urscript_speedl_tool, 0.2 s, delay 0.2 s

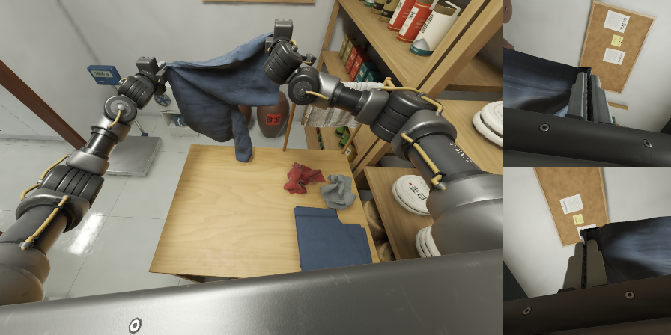R 90 228 680, 7 3 100, 0 100 -3, 2. L -331 338 709, 7 9 99, 1 -100 9, 3. Base. Head -6 54. Camera 1626, 0 81 58, 100 0 0

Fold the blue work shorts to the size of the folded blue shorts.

speedl(in_tool([0.000, 0.000, 0.000, 0.00, 0.00, 0.00]), a=5) # right
rq_move(254) # right
speedl(in_tool([0.000, 0.000, 0.000, 0.00, 0.00, 0.00]), a=5) # left
rq_move(255) # left
set_base([0.000, 0.000, 0.00])
set_head([0.00, 0.00])
